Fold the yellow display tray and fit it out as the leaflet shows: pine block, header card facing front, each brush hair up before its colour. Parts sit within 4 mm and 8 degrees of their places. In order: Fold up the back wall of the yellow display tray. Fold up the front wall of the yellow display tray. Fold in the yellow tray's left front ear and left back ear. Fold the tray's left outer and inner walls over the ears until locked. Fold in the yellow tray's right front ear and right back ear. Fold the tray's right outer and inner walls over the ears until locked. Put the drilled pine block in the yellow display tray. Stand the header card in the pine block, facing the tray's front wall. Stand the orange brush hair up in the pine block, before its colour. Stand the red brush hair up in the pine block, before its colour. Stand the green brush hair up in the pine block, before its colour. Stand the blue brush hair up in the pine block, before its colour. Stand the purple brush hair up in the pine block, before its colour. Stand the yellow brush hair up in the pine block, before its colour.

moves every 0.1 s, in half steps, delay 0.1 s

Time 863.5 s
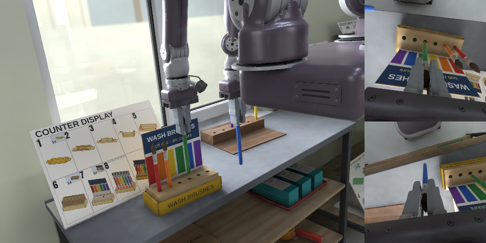C517 R536572468500600500417500445013e551447463 L494572461500600500417500444013e507451438

hold
hold
L501510497
L501522497
L501526497
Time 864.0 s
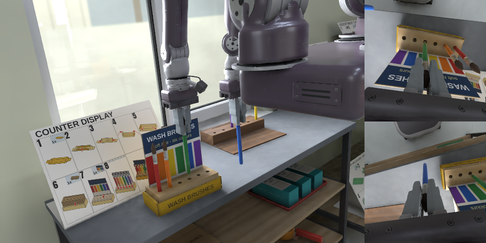C517 R536572468500600500417500445013e552447463 L494573461500600500417500444013e507452439

L501524497
L503514497
hold
hold
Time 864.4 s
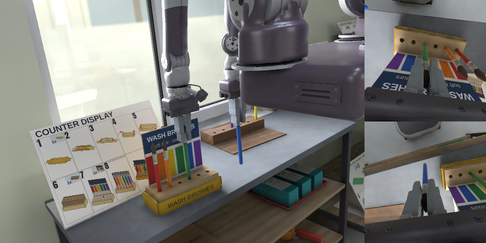C517 R536572468500600500417500445013e552447463 L494579461500600500417500444013e506456441

hold
L502522499
L502546499
L500540500
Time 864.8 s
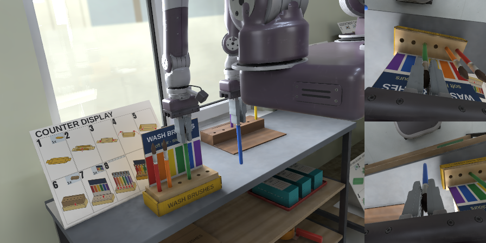C517 R536572468500600500417500445013e552447463 L494580461500600499417500444013e505458441

L500520500503500501510
L504506499502500499508
hold
hold
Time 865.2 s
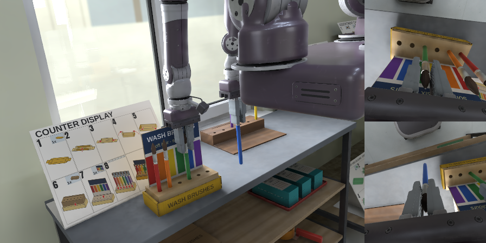C517 R536572468500600500417500445013e552447463 L494587461500600500417500445021e504463443

hold
hold
hold
hold
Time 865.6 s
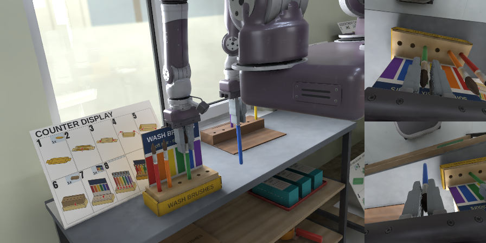C517 R536572468500600500417500445013e552447463 L494587461500600500417500444021e504463443

hold
hold
hold
hold
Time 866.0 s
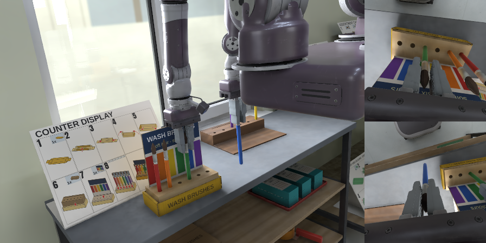C517 R536572468500600500417500445013e552447463 L494587461500600500417500444021e504463443

hold
hold
L501470497
L502440499
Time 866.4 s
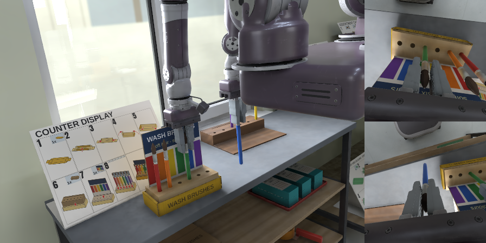C517 R536572468500600500417500445013e552447463 L494587461500600500417500444021e504463443

L502428499
L504432494
L521446468
R497500497 L533464439
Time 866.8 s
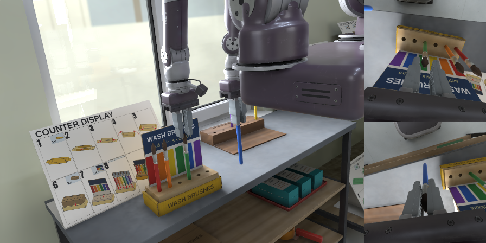C517 R536572468500600500417500445013e552447463 L494573461500600501417500445021e507451438

R466498486 L510482425
R435498475 L475496424500500500500
R421498469 L451506427
R417498470 L439512434
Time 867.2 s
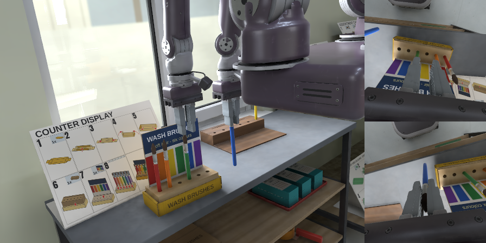C517 R529572466500600500417500445013e549448460 L495568446500600501417501445021e506444430

R419500476 L435514435
R422500485 L442512439
R432500518 L467506462
R447504544 L491500486
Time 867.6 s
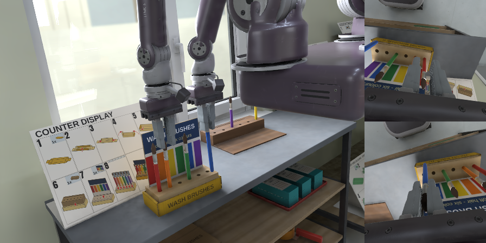C517 R510572461501600500417501445013e543454455 L481571432501600501417501445021e495447421

R472504538
L504498499
hold
hold
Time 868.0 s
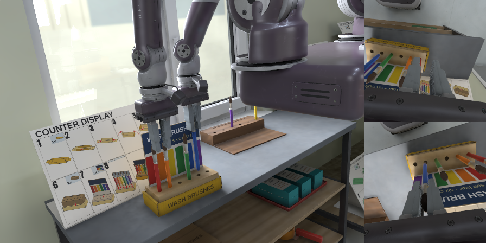C517 R502573467500600500417500445013e541459459 L480571431500600501417500445021e494447419

hold
hold
L503498503
L503498503
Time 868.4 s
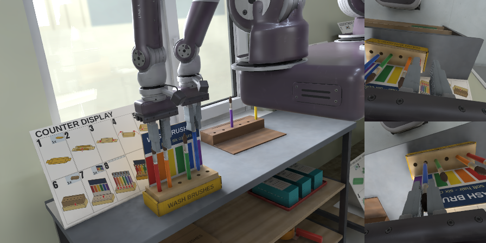C517 R502573467500600500417500445013e541459459 L480571430500600501417500445021e494447419

hold
L502498499
hold
R503498501
R501508502
